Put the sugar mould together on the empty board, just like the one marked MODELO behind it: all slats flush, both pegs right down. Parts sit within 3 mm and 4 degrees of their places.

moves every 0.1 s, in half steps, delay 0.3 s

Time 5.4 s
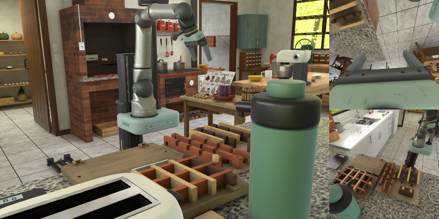C512 R543519595538591516455503589110e473466663

hold
B505500500
B518500500
B533500499
B545500499
B549500499
B545500499
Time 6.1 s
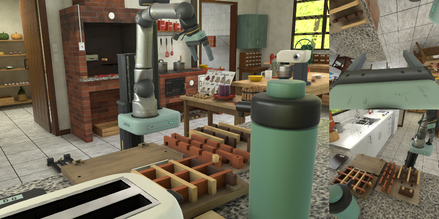C512 R544519593538591516455504589110e475466661

B533500500
B517500500
hold
hold
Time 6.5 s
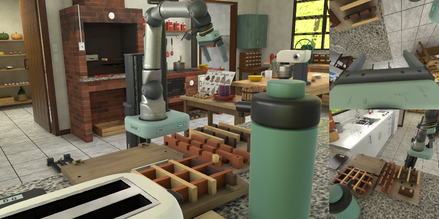C512 R558519574538591516455503589110e487466644

hold
hold
hold
R497526487485482494490
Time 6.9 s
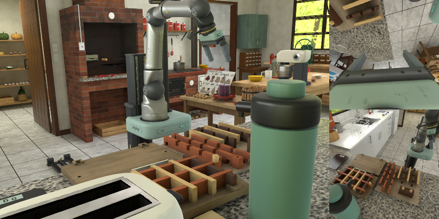C512 R559519573538591516455503589110e489466641

R495554472470462490481
R494562469463454490500
R496562470459452491490
R495560472456452495500
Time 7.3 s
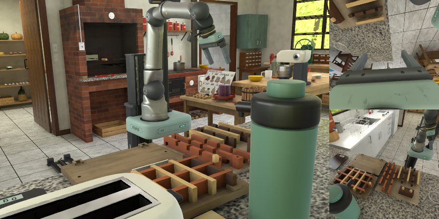C512 R559521572539591514450508586100e489466641

R495558474457452499490
R494556476456450503500
R494556478455450507490
R495556480458452512500
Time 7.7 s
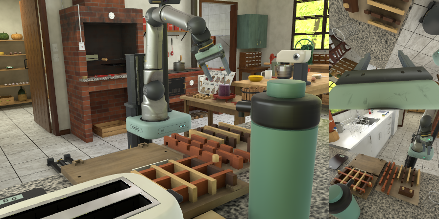C512 R557537564542591498422537551071e488466642

R495556480459452516490
R494558482458452518500
R496558484459452520491
R495562486462452525500
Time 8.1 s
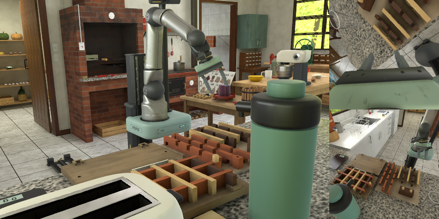C512 R556548560540590486410542511061e488466642

R493566488466454528490
R494572490470458527500
R498576493477466525500
R499562498488480515500
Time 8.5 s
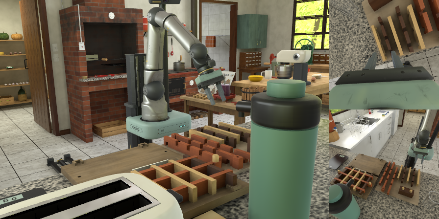C512 R555563556533590470410520460032e491466639

R498542499
R498522501
R500510500
R500504500
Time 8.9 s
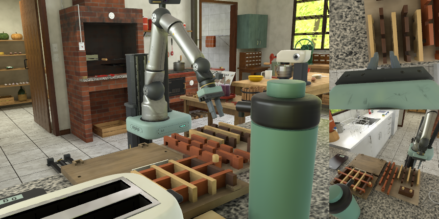C512 R554578555527589464420500440032e496468632

hold
hold
hold
hold
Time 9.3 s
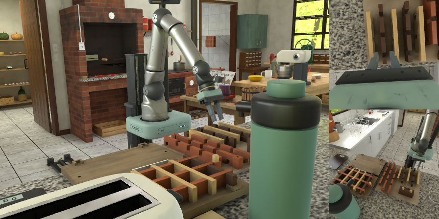C512 R554580555527589464420500441032e498468631

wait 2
R509522490
R516544479
R516546477500502500500
R510534486
R506522491
R503514495
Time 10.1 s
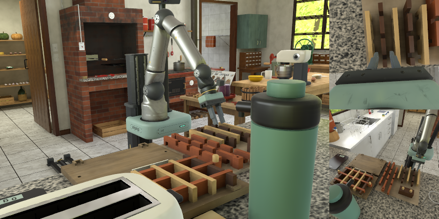C512 R556583553527590464419500441032e501470626

hold
hold
R500500500500500500468
hold
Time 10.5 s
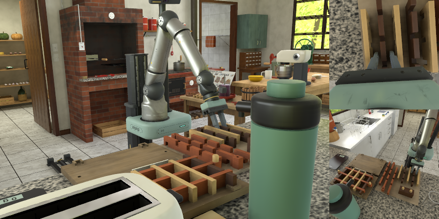C512 R558591550526589464419500442032e505472621

hold
hold
hold
hold
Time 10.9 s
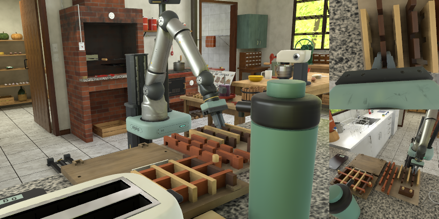C512 R558591550526589464419500441013e505472621

R500474500
R497448497
R476426483
R450420464
R423436446
R408466434
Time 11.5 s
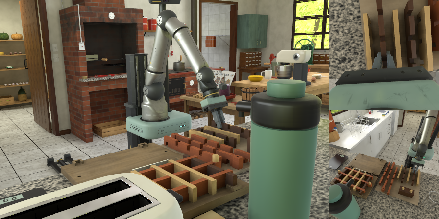C512 R558585550526589464419500441013e502471624

R402488426
R398498425
R397502427
R397504427
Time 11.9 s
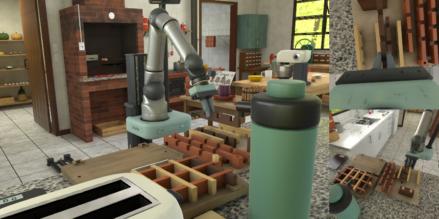C512 R542572539526589464419500441013e493469627

R397504427
R397504427
R397504427
R397504427
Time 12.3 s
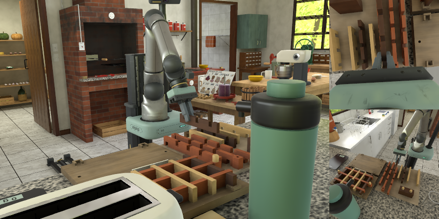C512 R519572522527589464419500441013e487471618

R397504427
R399504428
R399504428
R397502427
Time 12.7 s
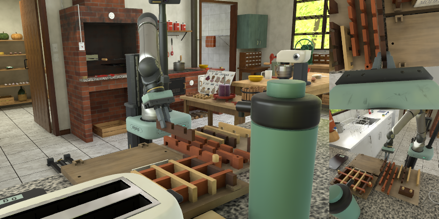C512 R496573506526590464419500441013e479476606

R397504427
R397504427
R399506428
R399508428
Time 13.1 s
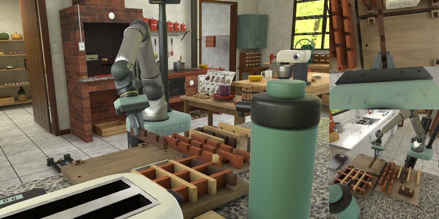C512 R474574490526590464419500441013e470486593

R403514431
R410520435
R433526449
R457528468
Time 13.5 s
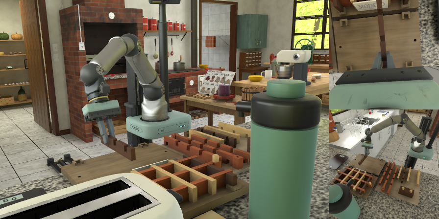C512 R454575475526590465419501441013e459502579

R479520484
R491512494
R499504498
R501500498
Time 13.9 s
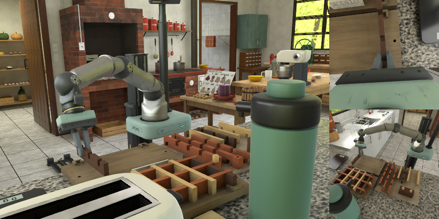C512 R436581463527590464419501441013e451524569

hold
hold
hold
hold
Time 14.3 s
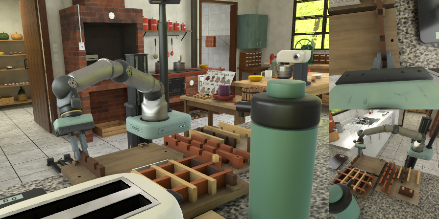C512 R435583462526589464419500441013e450526568

hold
R500502500
R502506499
R503508497
R502510499
R500510500
R500508500
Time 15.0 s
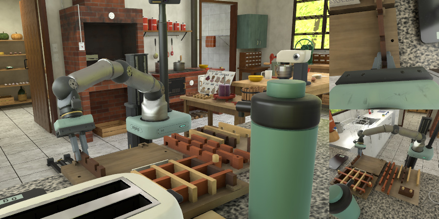C512 R435584461526589464419500441013e450527568

R500510500
R500510500
R500508500
R500504500
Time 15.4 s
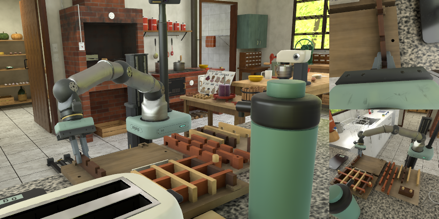C512 R435586461526589464419500441013e451527568

hold
hold
R500502500500500500519
hold
hold
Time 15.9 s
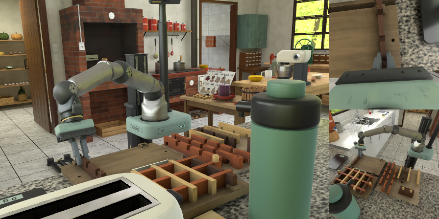C512 R435587461526589464419500441013e450527568

hold
R500500500
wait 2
R500496500
R500476500
R503452503
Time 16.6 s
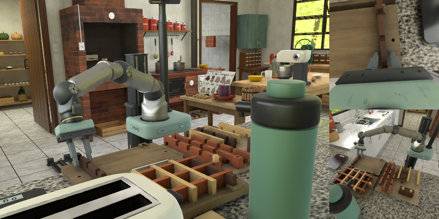C512 R435587461526589464419500441032e450527568

R519428513
R540414527
R568428549502500501500
R586458564503500503500
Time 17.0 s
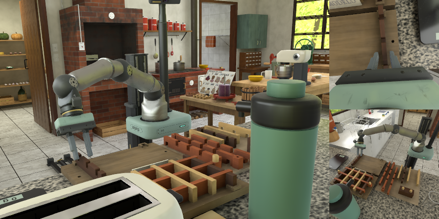C512 R436580462526589464419500441032e451526568

R596482569503500503500
R597496571504500501500
R597504571504500501500
R599506572503498503500
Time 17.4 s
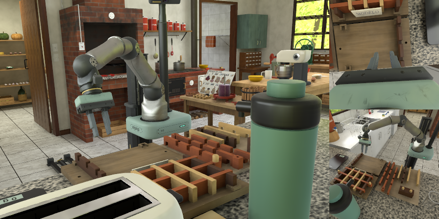C512 R452567473525590464419499442032e459503579

R599508572505498503500
R599508572506500502500
R599506572504500501500
R597506571503500503500
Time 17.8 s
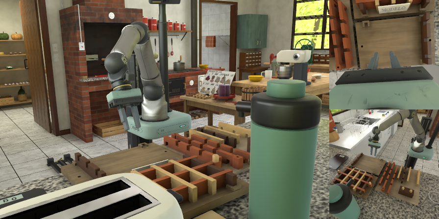C512 R474568489524591466419499441032e470486592

R599506572505500503500
R599508572
R597508571504498501500
R597506571504498501500
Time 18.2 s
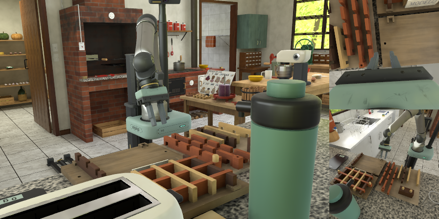C512 R496569505522592468419499442032e480477604

R599508572504500501500
R599512572503500503500
R596520569503500503500
R587528562
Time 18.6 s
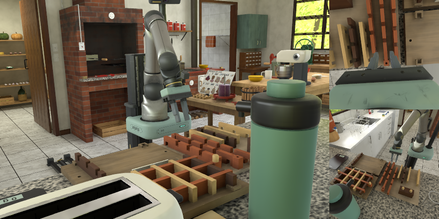C512 R515571519521593471419500441032e488472615

R561530543502498501500
R533528523
R514520510
R505510503
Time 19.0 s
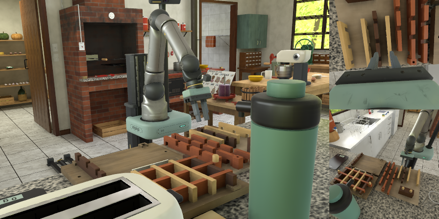C512 R537576536520594472419499441032e494470621

R502506501
hold
hold
hold
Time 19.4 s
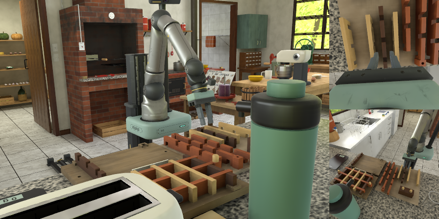C512 R540579538520594473419500441032e496471620

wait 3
R504524493
R510546486
R510548484
R507536489
R504522493
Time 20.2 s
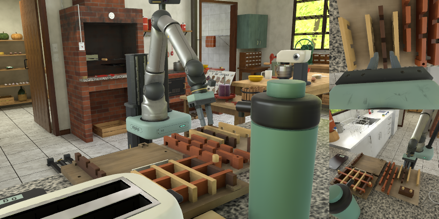C512 R541582537520594473419500441032e497472618

R503512495
hold
R500502500
R499500502500502500468
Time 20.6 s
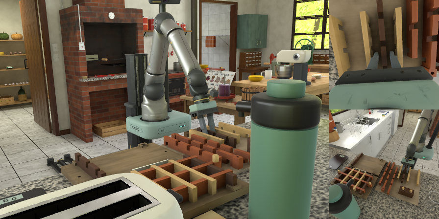C512 R542590535520594473419500441032e500475611

hold
hold
hold
hold
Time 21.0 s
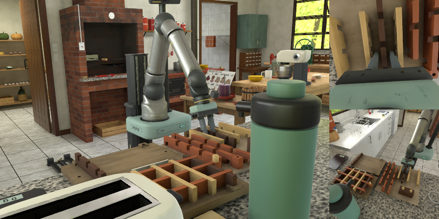C512 R543591534520594473419500441032e500475611

hold
R500474500
R495448497
R474426481
R448422461
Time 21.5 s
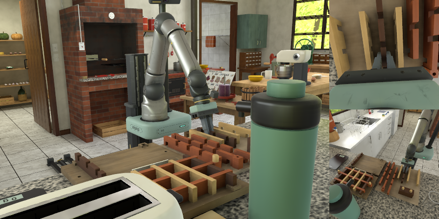C512 R543590535519594473419500441013e500475611

R423442446
R406472434
R400494426
R397504427
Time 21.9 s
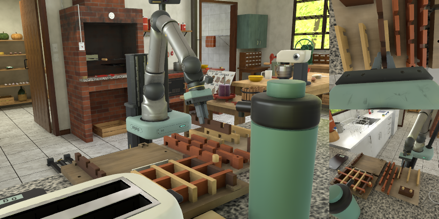C512 R537576530519594473419500441013e495472617

R397510427
R397514427
R399522428
R406528434
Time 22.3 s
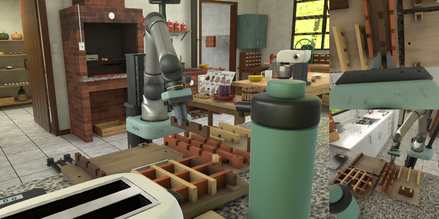C512 R515573515520594473419500441013e488475609

R430532452
R460530473
R485520488
R497512497
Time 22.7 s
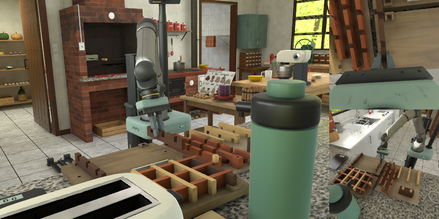C512 R491579498520594473419500441013e480482596

R500506500
hold
hold
hold
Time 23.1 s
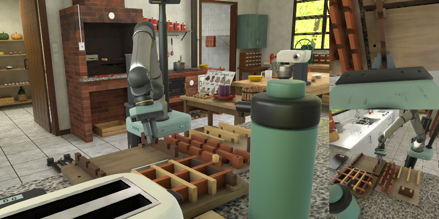C512 R487583495519594473419500441013e478486592

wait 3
R500502500
R499506502501500498500
R499508502
R498508499
R500510500
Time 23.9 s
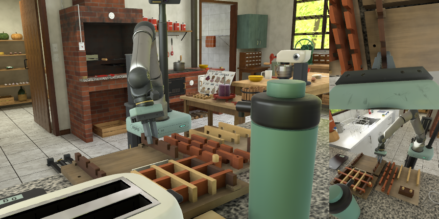C512 R487583495520594473419500441013e478486591

R500510500
R500508500
R500508500
R500506500
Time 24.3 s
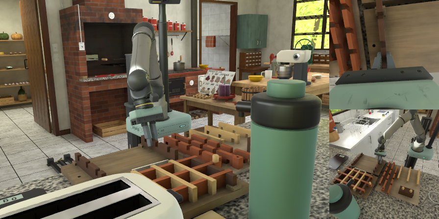C512 R487586495520594473419501441013e477487591

hold
R500502500
hold
hold
R500502500500500500519
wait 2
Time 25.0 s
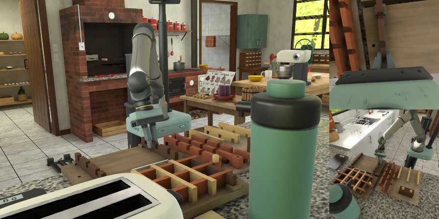C512 R487587495520594473419501441013e477487590

hold
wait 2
R500476500
R502452501
R521430508
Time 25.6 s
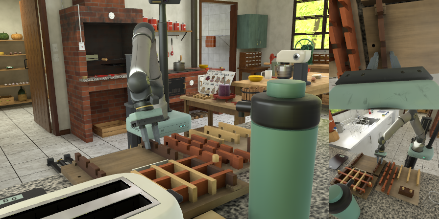C512 R487587495520594473419501441032e477487590

R544424514498500499500
R573446521497500497500
R590480528497500497500
R586518525496500499500
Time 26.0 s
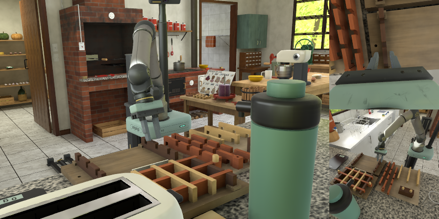C512 R488580496520594473419500442032e478484594

R571540521496500499500
R540540513
R515528506
R502516501
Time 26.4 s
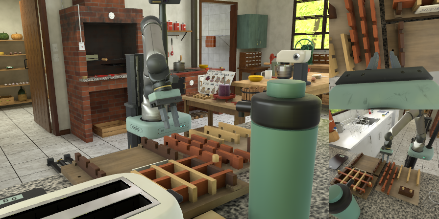C512 R507572501521593470419500441032e485479600

R500510500
R500504500
R500502500
hold
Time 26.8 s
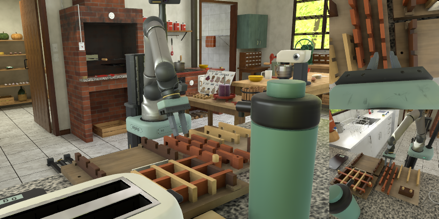C512 R512579503522593469419500441032e487480599

hold
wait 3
R506524491
R512546485
R513548483
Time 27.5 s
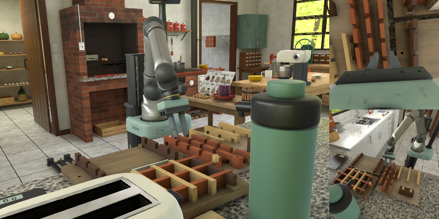C512 R512580503522593469419500441032e487481599

R507536487
R504522491
R503512495
hold
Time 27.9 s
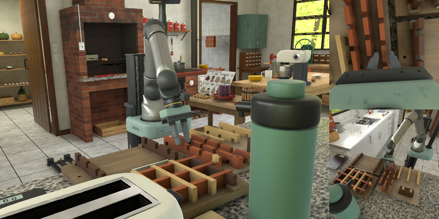C512 R514586501522593470419500441032e488484594

R500502500
R500502500500500500468
hold
hold
